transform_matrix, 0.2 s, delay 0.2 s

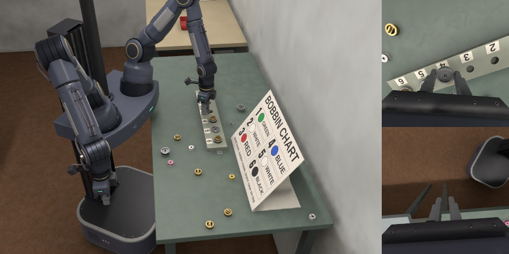R 308 -481 163, 0 0 -100, -50 86 0, 15. L 390 202 87, 0 0 -100, -6 100 0, 39. Base. Camera 889 -1094 1155, -31 70 -65, 91 41 0
right matrix: -0.864 -0.504 -0.003 0.308 -0.504 0.864 0.003 -0.481 0.001 0.004 -1.000 0.163; gripper: 0.015
left matrix: -0.998 -0.064 0.001 0.390 -0.064 0.998 -0.003 0.202 0.000 -0.003 -1.000 0.087; gripper: 0.039
base: 0.000 0.000 0.000

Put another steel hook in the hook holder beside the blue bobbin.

right matrix: -0.864 -0.504 -0.003 0.308 -0.504 0.864 0.002 -0.481 0.001 0.003 -1.000 0.163
left matrix: -0.986 -0.165 0.000 0.389 -0.165 0.986 0.001 0.270 -0.001 0.001 -1.000 0.087; gripper: 0.001
